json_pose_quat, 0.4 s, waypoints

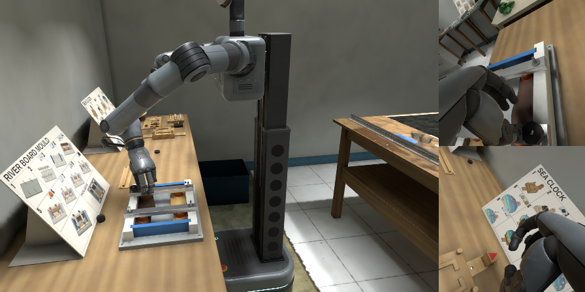R 459 -421 214, 0 1 -100, 83 55 1, 11, tips 17 27 108, 26 65 109, 6 44 75, -13 40 66. L 451 391 82, 1 0 -100, 50 -86 0, 31, tips 14 -25 122, 26 -73 124, 6 -73 124, -13 -40 67. Base. Camera 319 1348 590, -13 -92 -36, -99 14 -2
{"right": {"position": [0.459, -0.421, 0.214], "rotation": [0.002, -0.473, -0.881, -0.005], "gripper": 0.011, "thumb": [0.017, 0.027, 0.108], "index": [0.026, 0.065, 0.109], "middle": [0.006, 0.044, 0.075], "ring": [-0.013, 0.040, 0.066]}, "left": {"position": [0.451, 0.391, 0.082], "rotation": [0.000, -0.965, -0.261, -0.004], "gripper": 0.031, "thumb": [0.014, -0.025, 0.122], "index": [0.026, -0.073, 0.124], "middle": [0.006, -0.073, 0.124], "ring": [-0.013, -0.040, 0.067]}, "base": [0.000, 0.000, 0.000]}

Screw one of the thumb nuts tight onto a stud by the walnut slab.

{"right": {"rotation": [0.002, -0.473, -0.881, -0.004], "thumb": [0.017, 0.026, 0.108], "index": [0.026, 0.066, 0.109], "middle": [0.006, 0.043, 0.075]}, "left": {"position": [0.468, 0.408, 0.081], "rotation": [0.001, -0.965, -0.263, -0.005], "gripper": 0.034, "thumb": [0.017, -0.022, 0.123], "ring": [-0.013, -0.040, 0.066]}, "base": [0.000, 0.000, 0.001]}
